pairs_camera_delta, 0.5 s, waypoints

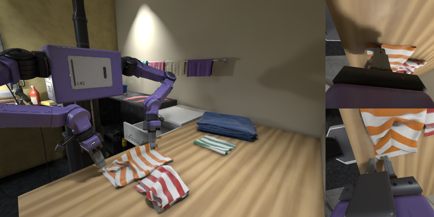R -252 219 594, 28 90 33, 71 3 -71, 26. L -56 187 767, 1 99 -10, 69 -8 -72, 2. Base. Camera 1230, 1 -97 -26

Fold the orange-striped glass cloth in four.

R: position x=-7 y=-27 z=-17 rotation rx=+5.0 ry=-0.5 rz=+1.0 | L: position x=+0 y=+0 z=+0 grip=-2
